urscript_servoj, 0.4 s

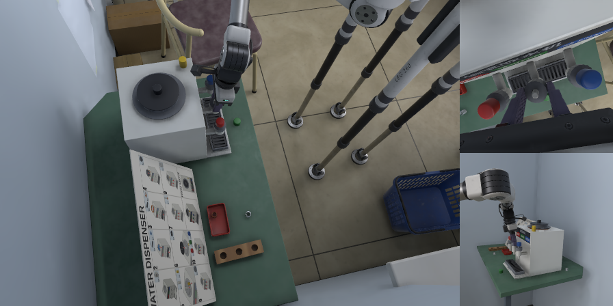R joints 49 103 -99 119 -94 74 -98, 708 62 177, 20 -2 -98, -20 -98 -2, 37. Torso joints 680. Base. Camera 868 558 1121, -15 -32 -94, -95 30 5
servoj([0.8605, 1.7926, -1.7195, 2.0688, -1.6489, 1.2838, -1.7104])
rq_move(170)
set_torso([0.680])
set_base([0.000, 0.000, 0.0000])

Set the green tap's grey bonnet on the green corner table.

servoj([0.8582, 1.7909, -1.7059, 2.0624, -1.6420, 1.3025, -1.8148])
rq_move(194)
set_base([0.000, 0.000, -0.0003])
